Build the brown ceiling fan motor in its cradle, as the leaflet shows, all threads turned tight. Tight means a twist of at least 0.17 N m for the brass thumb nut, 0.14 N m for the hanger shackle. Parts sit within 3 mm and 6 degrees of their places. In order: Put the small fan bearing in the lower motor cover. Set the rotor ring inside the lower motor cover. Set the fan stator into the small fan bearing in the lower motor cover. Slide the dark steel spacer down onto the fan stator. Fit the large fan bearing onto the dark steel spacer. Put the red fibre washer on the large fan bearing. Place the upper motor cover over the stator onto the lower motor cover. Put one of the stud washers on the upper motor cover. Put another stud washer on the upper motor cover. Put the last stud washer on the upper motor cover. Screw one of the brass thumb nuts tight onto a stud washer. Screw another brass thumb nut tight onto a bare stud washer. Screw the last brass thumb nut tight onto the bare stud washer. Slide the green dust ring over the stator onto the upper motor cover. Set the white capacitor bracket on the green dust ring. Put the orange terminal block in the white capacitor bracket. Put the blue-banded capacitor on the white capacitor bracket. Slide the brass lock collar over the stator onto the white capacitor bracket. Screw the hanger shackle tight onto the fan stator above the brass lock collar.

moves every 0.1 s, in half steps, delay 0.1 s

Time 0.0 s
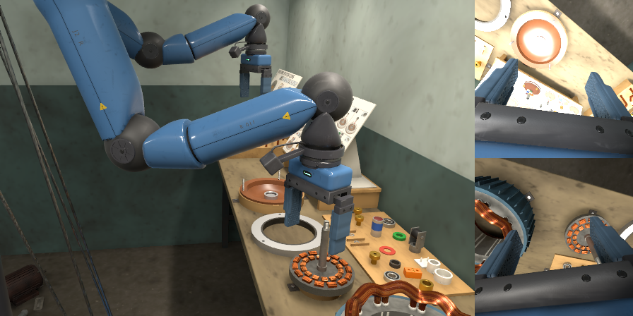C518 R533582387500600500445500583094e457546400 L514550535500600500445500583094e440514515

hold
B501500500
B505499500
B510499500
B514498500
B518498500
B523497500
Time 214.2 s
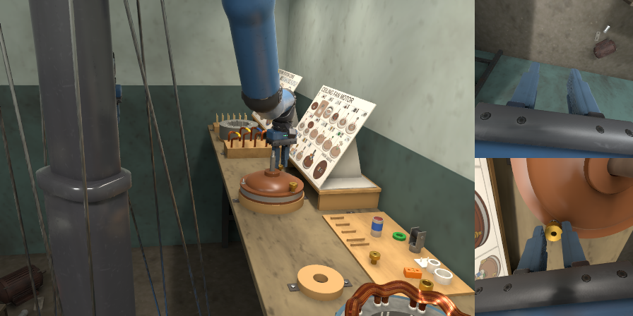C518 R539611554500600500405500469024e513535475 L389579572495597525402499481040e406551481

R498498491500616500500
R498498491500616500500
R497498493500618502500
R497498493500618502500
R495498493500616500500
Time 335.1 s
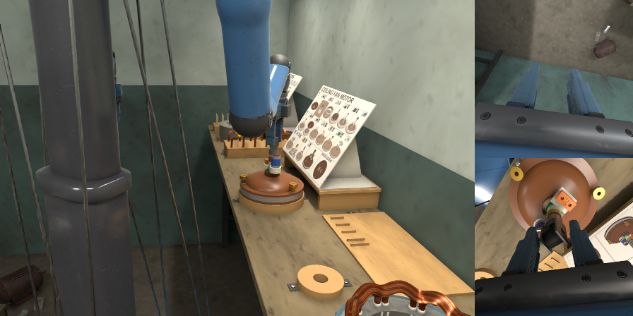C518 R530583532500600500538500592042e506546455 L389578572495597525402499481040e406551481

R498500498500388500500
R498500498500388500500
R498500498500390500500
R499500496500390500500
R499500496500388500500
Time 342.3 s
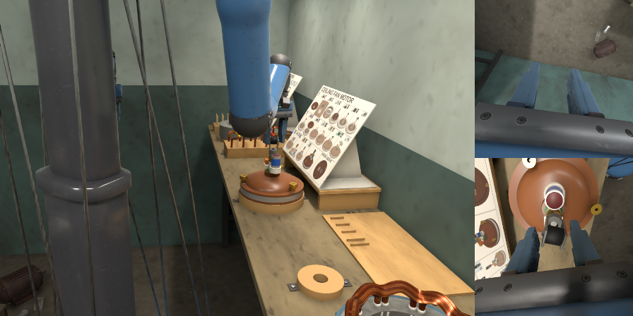C518 R530583532499600500412500452043e506546454 L389578572495597525402499481040e406551481

R498502498500388500500
R498502498500388498500
R498500498500396498460
R498500498500436500460
R498500498500480500460
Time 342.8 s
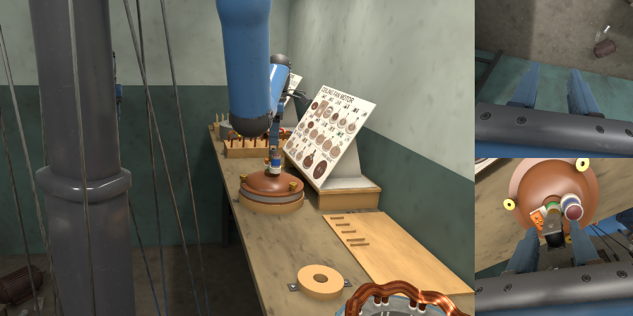C518 R530583532500600500492500400043e506546455 L389578572495597525402499481040e406551481

hold
R498502498500500500460
hold
hold
hold
R498502498500548500500
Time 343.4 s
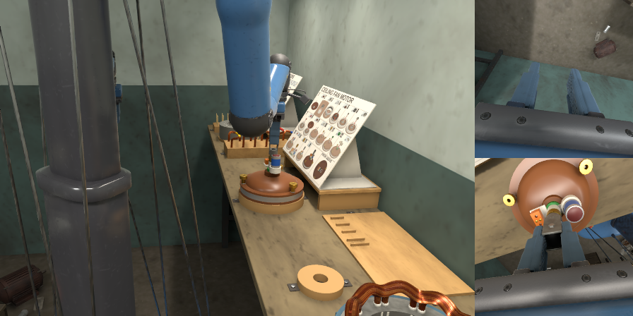C518 R530583532500600500496500400023e506546455 L389578572495597525402499481040e406551481

R498502498500596500500
R498502498500610500500
R498502498500610500500
R498502498500610500500
R498502498500610500500
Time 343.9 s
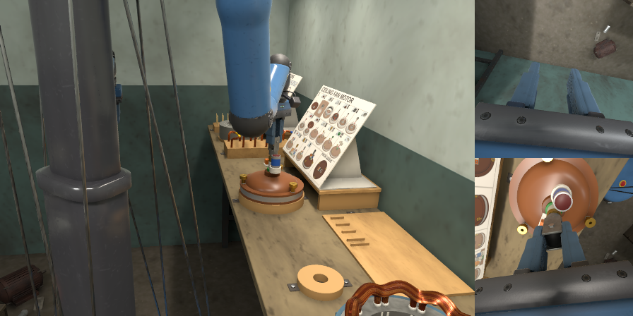C518 R530583532500600500420500440023e506546455 L389578572495597525402499481040e406551481

R498502498500612500500
R498502498500612500500
R498502498500612500500
R498502498500612500500
R498502498500610500500
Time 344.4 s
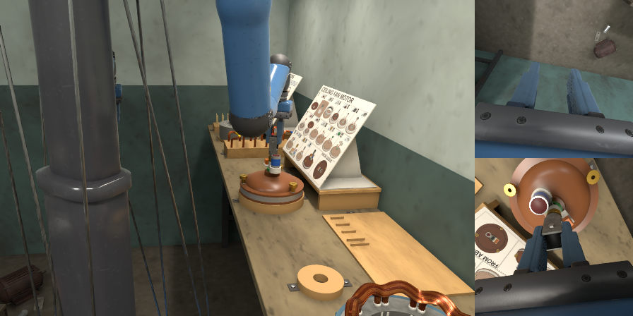C518 R530583532500600500409500542023e506546455 L389578572495597525402499481040e406551481

R498502498500610498500
R498502498500612498500
R498502498500612500500
R498502498500612500500
R498502498500610500500
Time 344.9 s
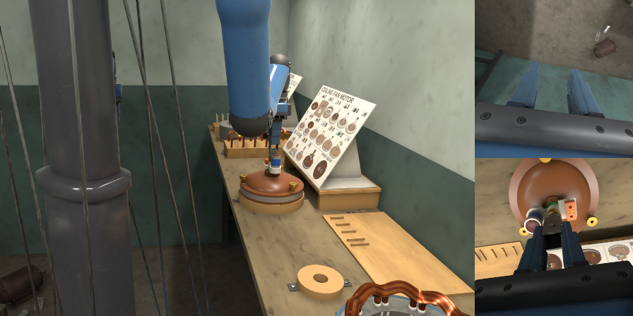C518 R530583532500600500494500600023e506546455 L389578572495597525402499481040e406551481

R498502498500610500500
R498502498500612500500
R498502498500612500500
R498502498500610500500
R498502498500610500500
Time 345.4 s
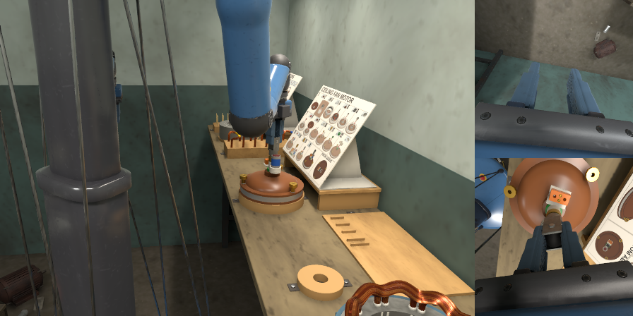C518 R530583532500600500584500553023e506546455 L389578572495597525402499481040e406551481

R498502498500604500500
R498502498500564500500
R497502497500522500519
hold
hold
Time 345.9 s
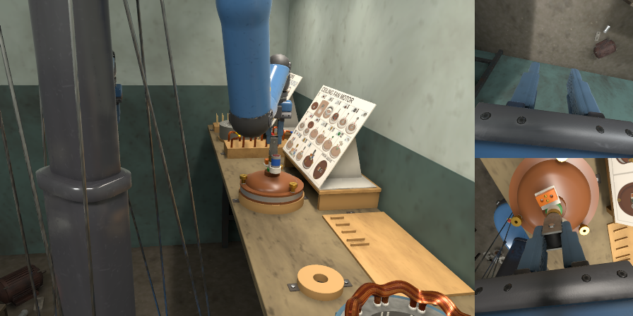C518 R530583532500600500600500495023e506546455 L389578572495597525402499481040e406551481

hold
hold
hold
R501500496500492500500
R501500496500452500500
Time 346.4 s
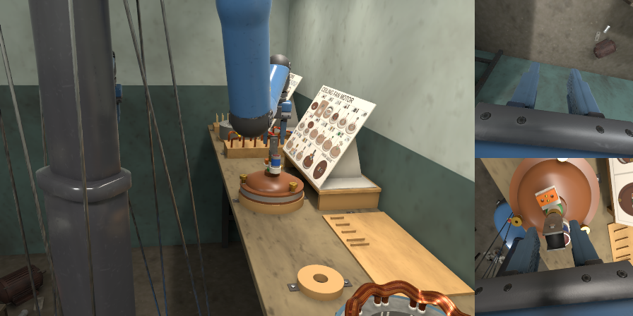C518 R530583532500600500600500496042e506546455 L389578572495597525402499481040e406551481

R498500498500410500500
R497502497500392500500
R498502498500390500500
R498500498500388500500
R498500498500388500500
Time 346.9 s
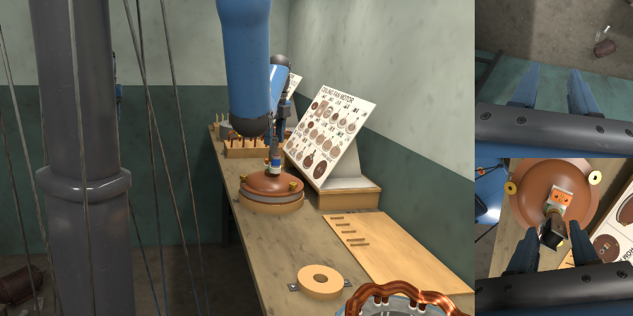C518 R530583532500600499566500575042e506546455 L389578572495597525402499481040e406551481

R498500498500388500500
R498502498500390500500
R498502498500390500500
R498500498500388500500
R498500498500388500500
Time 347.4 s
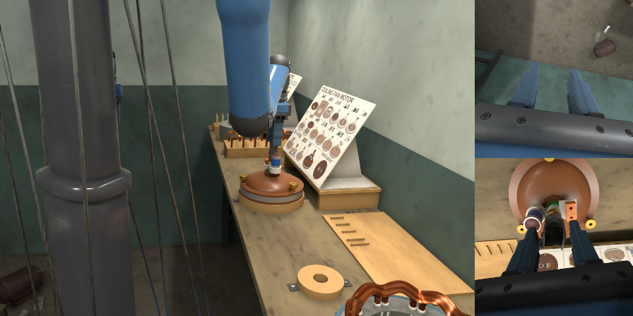C518 R530583532501600500465500594042e506546455 L389578572495597525402499481040e406551481

R498500498500390500500
R498502498500390500500
R499502496500390500500
R497500495500390500500
R497500497500388500500
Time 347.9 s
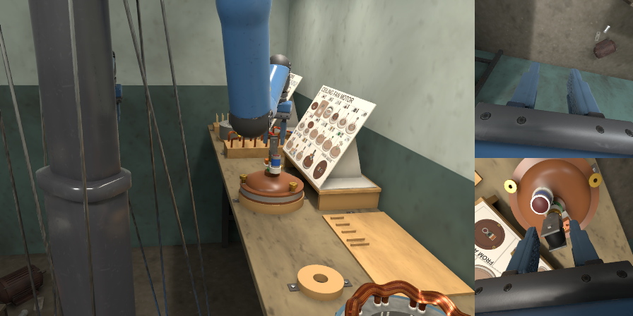C518 R530583532500600500401500515042e506546454 L389578572495597525402499481040e406551481

R498502498500388500500
R498502498500388500500
R498500498500388500500
R498500498500390500500
R498500498500390500500
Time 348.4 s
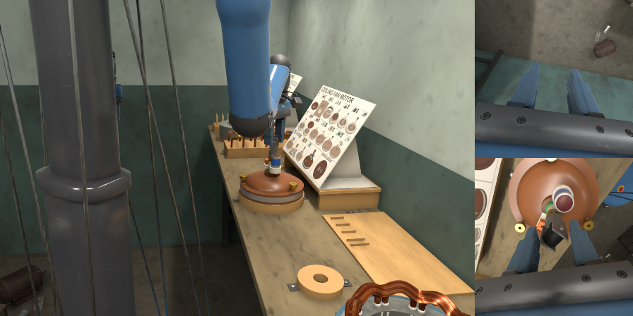C518 R530583532500600500440500420042e506546454 L389578572495597525402499481040e406551481

R498500498500396500460
R498502498500436500460
R498502498500478500460
R498500498500498500464
hold
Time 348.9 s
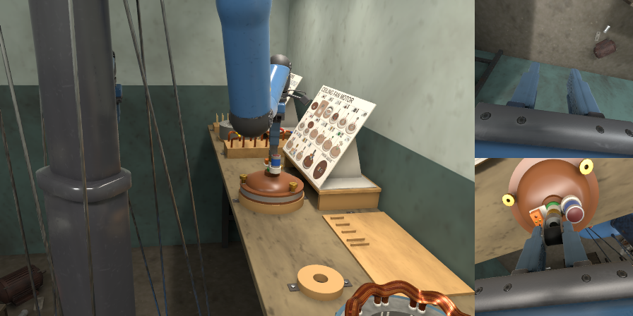C518 R530583532499600500496500400026e506546455 L389578572495597525402499481040e406551481

hold
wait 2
R497500497500546498500
R498500498500594498500
R498500498500610500500
R498500498500612500500
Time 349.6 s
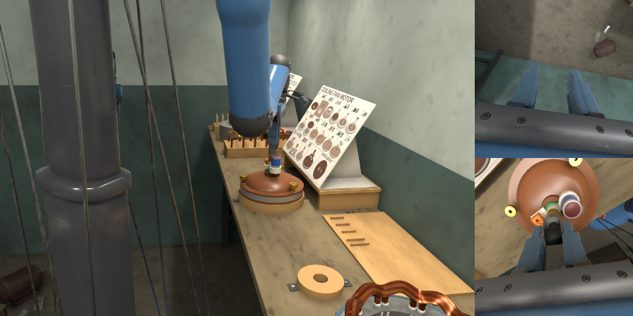C518 R530584532500600500461500408026e506546455 L389578572495597525402499481040e406551481

R498500498500612500500
R498500498500612500500
R498500498500610500500
R498500498500610498500
R499500496500612500500
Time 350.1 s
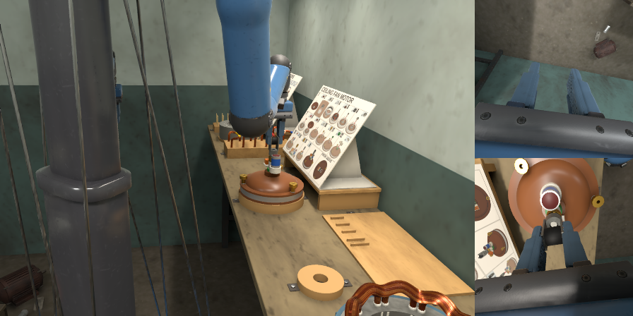C518 R530584532500600500401500490026e506546455 L389578572495597525402499481040e406551481

R499500496500612500500
R498500498500610500500
R498500498500610500500
R498500498500612500500
R497500497500612500500
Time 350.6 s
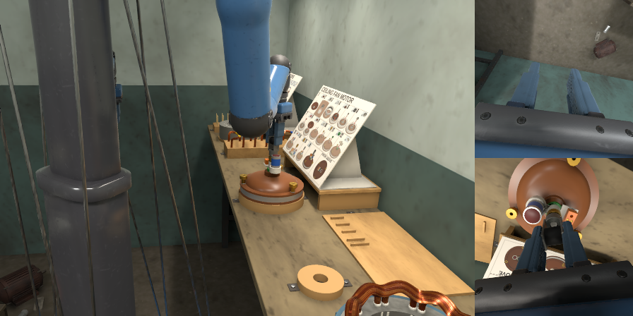C518 R530584532500600500443500582026e506546454 L389578572495597525402499481040e406551481

R497500497500610500500
R498500498500610500500
R498500498500612500500
R499500496500612500500
R499500496500610500500
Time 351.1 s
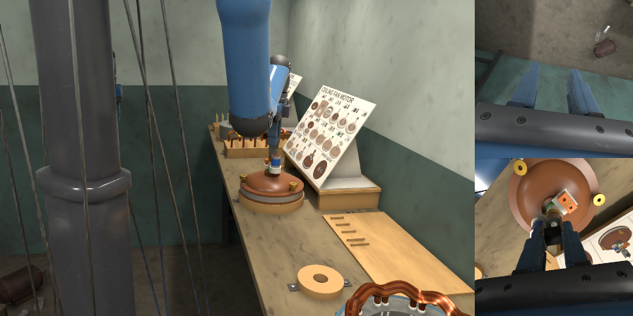C518 R530584532500600500545500589026e506546455 L389578572495597525402499481040e406551481

R498500498500610500500
R497500497500612500500
R497500497500604500500
R498500498500564500500
R498500498500522500517
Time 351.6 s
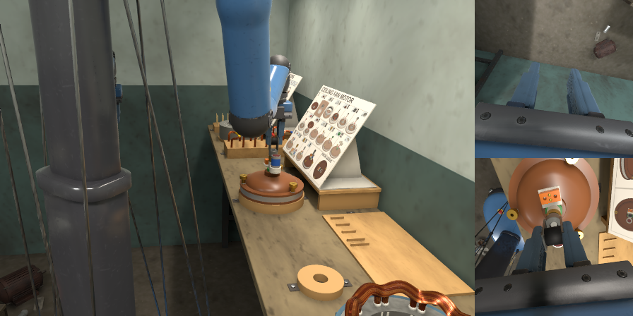C518 R530584532500600499600500506026e506546455 L389578572495597525402499481040e406551481

hold
hold
hold
hold
hold
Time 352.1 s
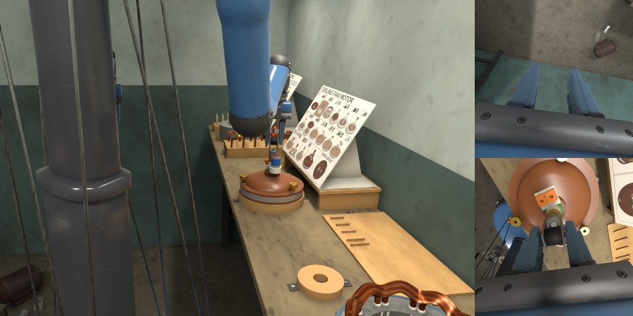C518 R530584532500600499600500496043e506546455 L389578572495597525402499481040e406551481

R498500498500492500500
R498502498500452500500
R499502496500410500500
R497500495500392500500
R498500498500390500500
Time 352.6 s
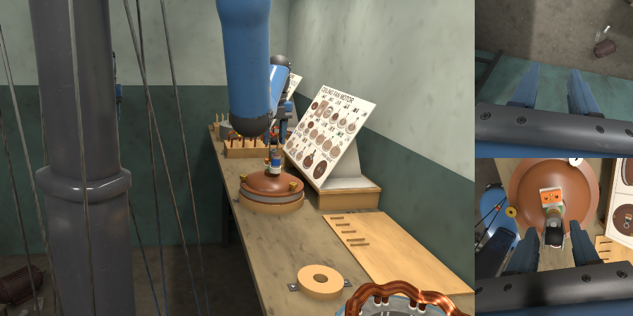C518 R530584532500600499595500532043e506546455 L389578572495597525402499481040e406551481

R498502498500390500500
R498502498500390500500
R498500498500388500500
R498500498500388500500
R498502498500390500500
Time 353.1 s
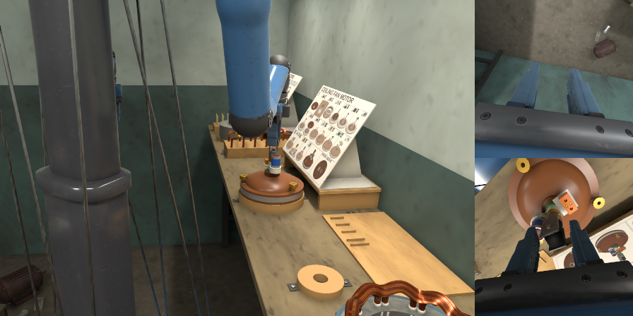C518 R530584532501600500518500598043e506546454 L389578572495597525402499481040e406551481

R498502498500390500500
R499500496500388500500
R499500496500388500500
R498500498500388500500
R498500498500390500500
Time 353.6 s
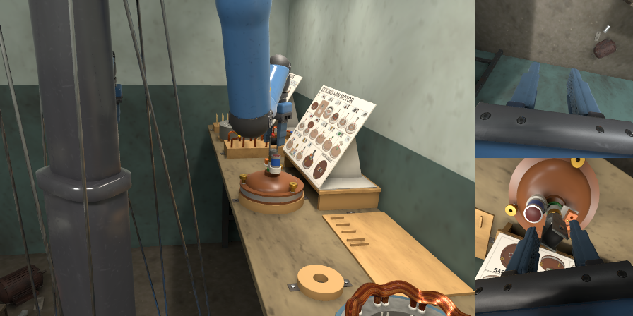C518 R530584532500600500416500554043e506546454 L389578572495597525402499481040e406551481

R497502497500390500500
R497502497500390500500
R498500498500388500500
R498500498500388500500
R498502498500388500500
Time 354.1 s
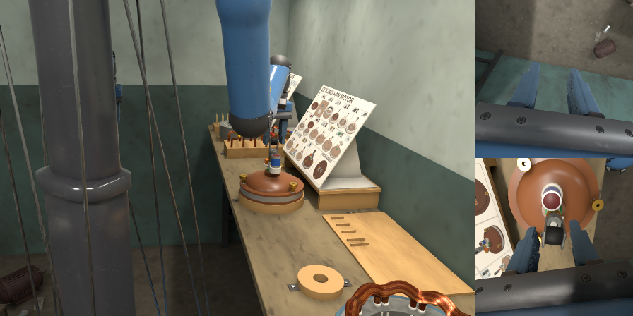C518 R530584532500600500407500462043e506546454 L389578572495597525402499481040e406551481

R498502498500388500500
R498500498500390500500
R498500498500398500460
R498500498500436498460
R498500498500478498460
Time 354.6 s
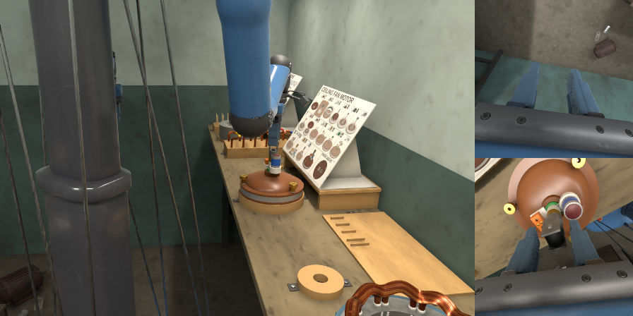C518 R530584532499600500486500401043e506546455 L389578572495597525402499481040e406551481

hold
R498502498500500500463
hold
hold
hold
R498502498500548500500
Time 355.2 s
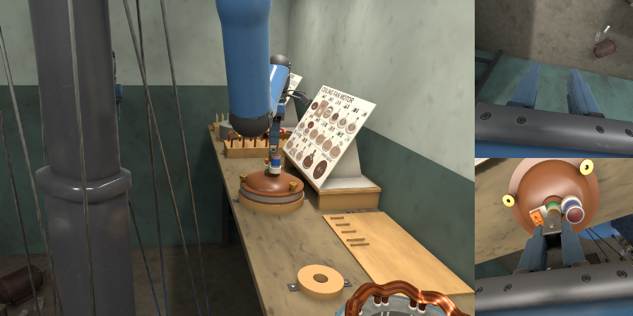C518 R530584532500600500496500400023e506546455 L389578572495597525402499481040e406551481

R498502498502596500500
R498502498502610500500
R498502498500610500500
R498502498500610500500
R498502498500612500500
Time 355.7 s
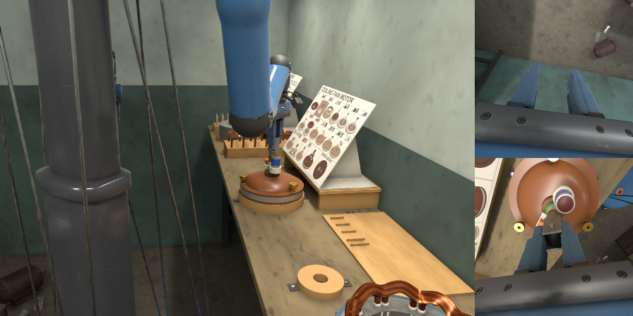C518 R530584532500600500427500432023e506546455 L389578572495597525402499481040e406551481

R498502498500612500500
R498502498500610500500
R498502498500610500500
R498502498500612500500
R498502498500612498500
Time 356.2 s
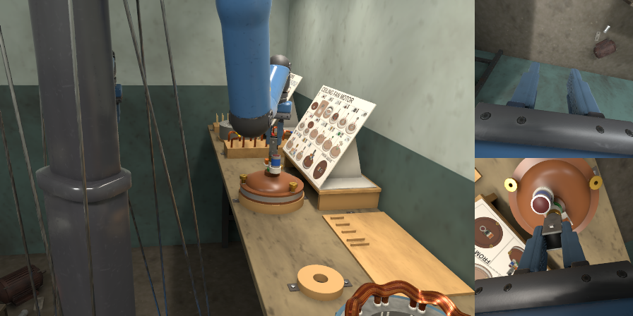C518 R530584532500600500405500532023e506546455 L389578572495597525402499481040e406551481

R498502498500612498500
R498502498500612500500
R498502498500610500500
R498502498500612498500
R498502498500612498500
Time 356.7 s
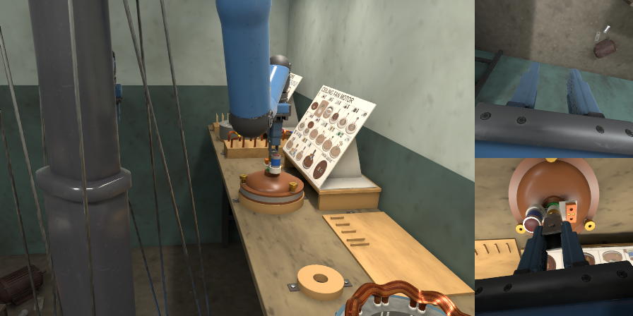C518 R530584532500600500493500600023e506546455 L389578572495597525402499481040e406551481

R499502496500610500500
R499502496500610500500
R498502498500612500500
R498502498500612500500
R498502498500612500500
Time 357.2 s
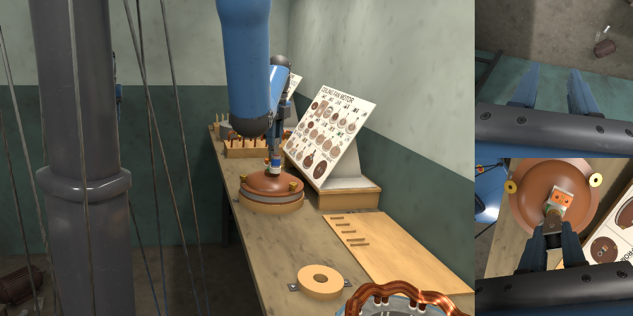C518 R530584532500600500578500562023e506546454 L389578572495597525402499481040e406551481

R498502498500604500500
R498502498500564500500
R498502498500520500519
hold
R498502498500500500500
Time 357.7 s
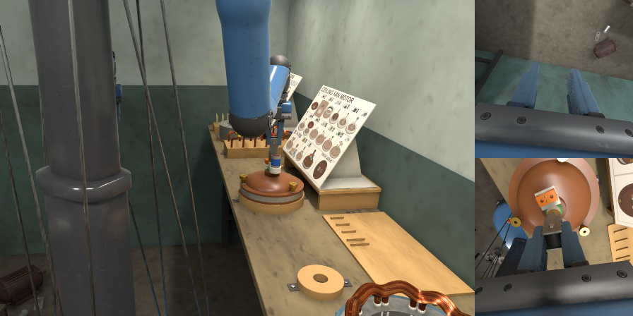C518 R530584532500600500600500496023e506546454 L389578572495597525402499481040e406551481

hold
hold
hold
R498500498500492500500
R498500498500450500500
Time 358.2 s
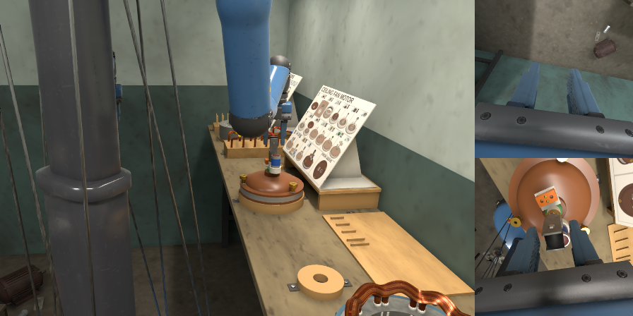C518 R530584532500600500600500496042e506546454 L389578572495597525402499481040e406551481

R499500496500406500500
R499500496500388500500
R498502498500384500500
R497502497500384500500
R497500497500384500500
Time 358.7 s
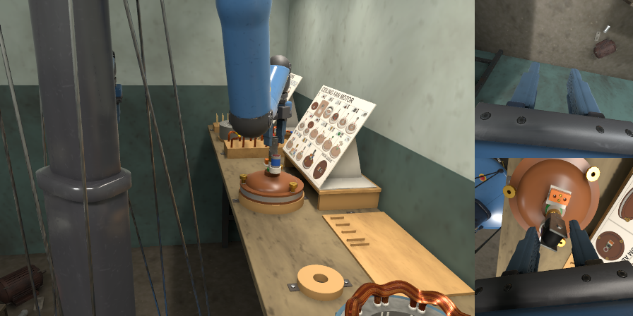C518 R530584532500600500571500570042e506546454 L389578572495597525402499481040e406551481

R498500498500384500500
R498500498500384500500
R498500498500382500500
R498502498500382500500
R498502498500384500500
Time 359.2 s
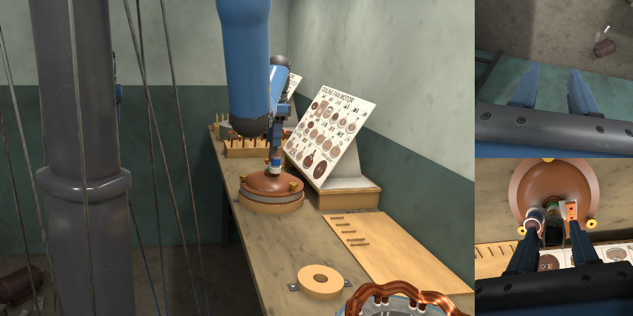C518 R530584532500600500467500594042e506546454 L389578572495597525402499481040e406551481

R498500498500384500500
R498500498500384500500
R498502498500392500460
R498502498500434500460
R499500496500478500460
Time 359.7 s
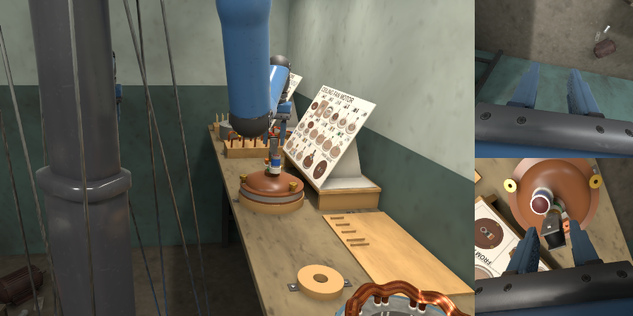C518 R530584532500600500401500514042e506546454 L389578572495597525402499481040e406551481

R499500496500496500460
hold
hold
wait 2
R498502498500544500500
R498502498500586500500
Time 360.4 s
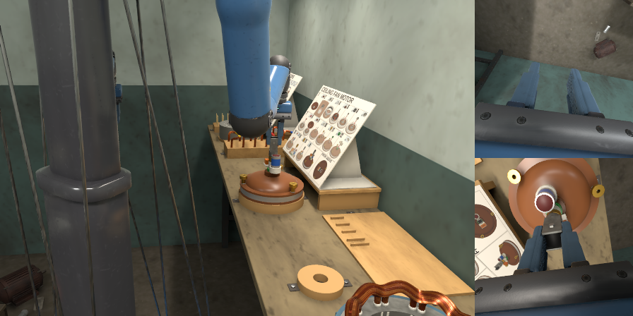C518 R530584532500600500400500504023e506546454 L389578572495597525402499481040e406551481

R498502498500598500500
R498504498500596500500
R498512498500580500500
R498522498500562500500
R498534498500554500500
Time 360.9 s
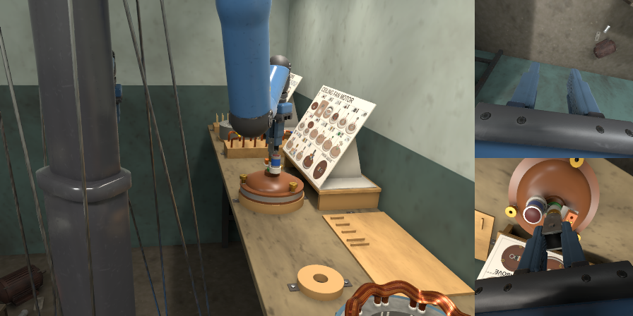C518 R530584532500600500436500577023e506546455 L389578572495597525402500481040e406551481

R499542496500556500500
R499542496500564500500
R500536498500570502500
R501536496500574502500
R499536496500576502500
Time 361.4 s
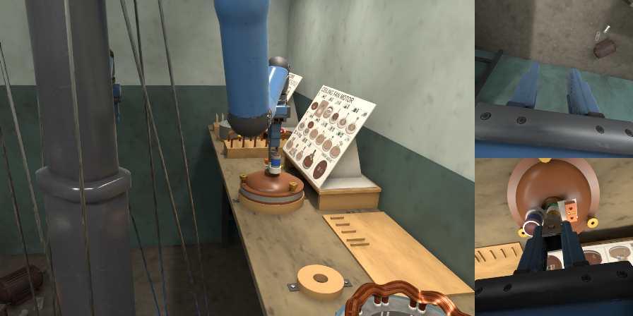C518 R530585532501600500490500599024e506546455 L389578571495597525402500481040e406551481

R499536496500576502500
R499536496500576502500
R499536496500578502500
R501536496500578502500
R500536498500576502500
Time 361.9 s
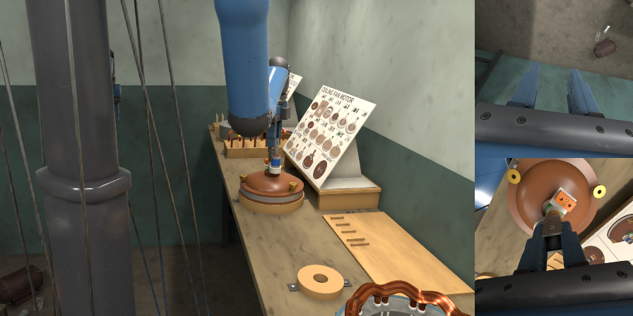C518 R530585532501600500559499581024e506546455 L389578571495597525402500481040e406551481

R498536498500576502500
R499536496500578500500
R499536496500572502500
R501536496500544502500
hold
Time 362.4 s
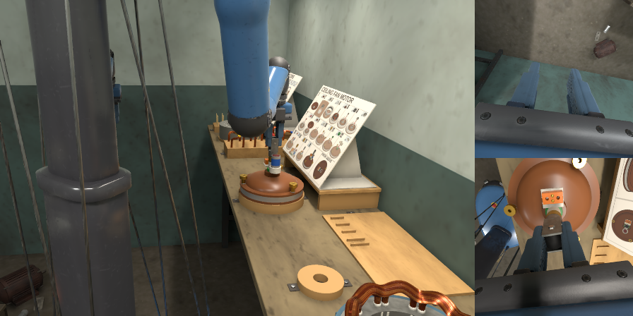C518 R530585532500600500598499518024e506546455 L389578571495597525402500481040e406551481

hold
R499528496
R499518496
R499510496
R498502498498500502522
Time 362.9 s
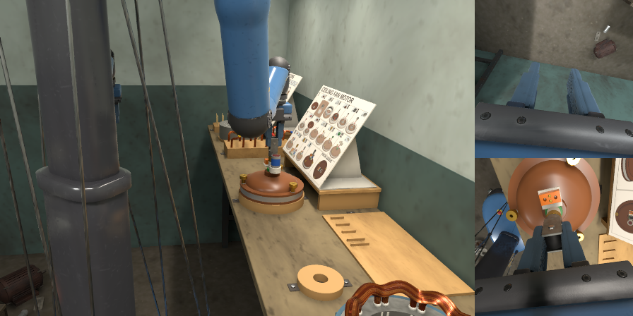C518 R530585532500600500599499516024e506547454 L389578572495597525402500481040e406551481

R499500496
R499500496500500500500
hold
hold
hold
